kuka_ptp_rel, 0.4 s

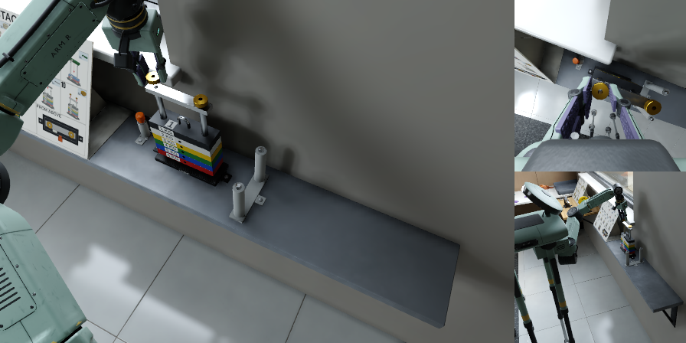R joints -63 114 71 77 -104 -102 -31, 769 194 281, 21 4 -98, 20 -98 0, 29. Torso joints 598. Base. Camera 262 -176 806, 54 15 -83, 30 -95 2

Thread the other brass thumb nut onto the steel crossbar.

PTP_REL {A1 -0.40, A2 -0.64, A3 0.07, A4 1.06, A5 0.33, A6 0.43, A7 -0.41}
GRIP(17.4)
